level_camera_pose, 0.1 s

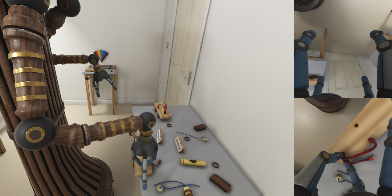R 25 698 594, 0 100 1, 100 0 4, 11, tips 0 -14 180, 145 0 158, -1 16 180, -146 0 158. L -343 567 1289, 19 94 29, -94 8 34, 195, tips 0 110 179, 110 0 179, 0 -110 179, -110 0 179. Base. Camera 757, 3 45 89, 100 -6 0
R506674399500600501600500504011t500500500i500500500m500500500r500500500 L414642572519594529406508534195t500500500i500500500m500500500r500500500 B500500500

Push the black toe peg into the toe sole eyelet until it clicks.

R506675399500600501600500502000t500507496i495500504m501487494r504500503
